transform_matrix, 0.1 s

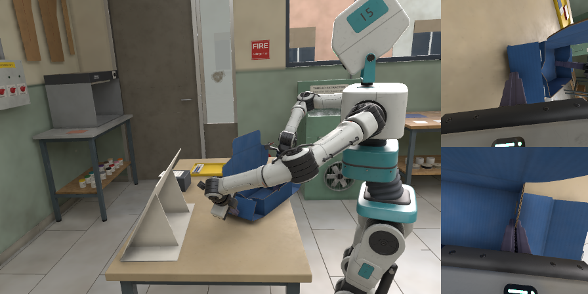R 432 -6 817, 21 -4 -98, -18 -98 0, 3. L 493 324 840, 8 -72 -69, -13 -69 71, 0. Base. Camera -14 1341 1427, 46 -85 -27, -88 -47 -5
right matrix: 0.962 -0.180 0.207 0.432 -0.176 -0.984 -0.038 -0.006 0.210 0.000 -0.978 0.817; gripper: 0.003
left matrix: 0.988 -0.133 0.076 0.493 -0.038 -0.694 -0.719 0.324 0.148 0.707 -0.691 0.840; gripper: 0.000
base: 0.000 0.000 0.000

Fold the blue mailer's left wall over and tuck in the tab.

right matrix: 0.961 -0.182 0.206 0.432 -0.178 -0.983 -0.037 -0.006 0.210 -0.001 -0.978 0.812; gripper: 0.000
left matrix: 0.989 -0.130 0.072 0.494 -0.037 -0.687 -0.726 0.321 0.143 0.715 -0.684 0.841
